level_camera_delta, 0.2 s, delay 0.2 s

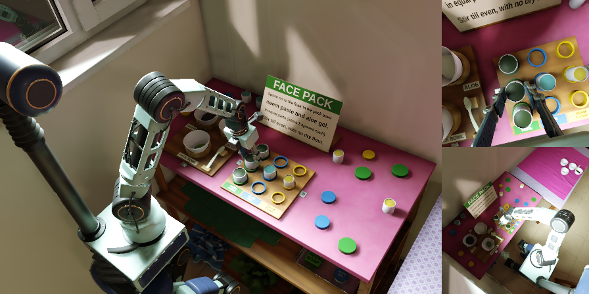R -39 1093 977, 14 98 15, 78 -1 -63, 46. Base. Camera 1146, -10 72 69, 99 13 0

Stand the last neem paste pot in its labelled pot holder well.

R499515500500500500511 B500500500
